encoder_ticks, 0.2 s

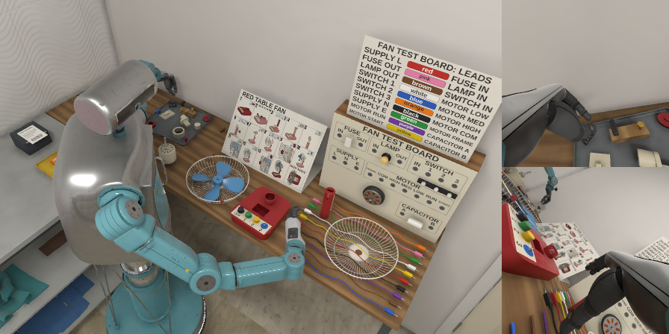R joints 42 14 -17 53 102 -66 -107, 594 -94 92, 40 59 -70, 1 76 65, 96, tips 15 -12 123, 21 106 124, 4 106 125. L joints -42 44 67 82 64 -54 25, 188 763 114, 30 -13 -94, -37 -93 2, 2, tips 15 -34 124, 16 -59 125, 6 -43 74. Torso joints 350. Base. Camera 265 -932 1281, 13 69 -71, 99 -16 2
2528,2206,1854,2649,3205,1302,834,96,15,-12,123,21,106,124,4,106,125,1570,2550,2814,2977,2772,1429,2329,2,15,-34,124,16,-59,125,6,-43,74,350,0,0,2048

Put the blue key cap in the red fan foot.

2528,2206,1854,2648,3205,1302,833,96,15,-12,123,21,106,124,4,106,125,1545,2598,2831,2831,2925,1368,2055,16,15,-25,124,15,-69,125,6,-43,75,350,0,0,2048
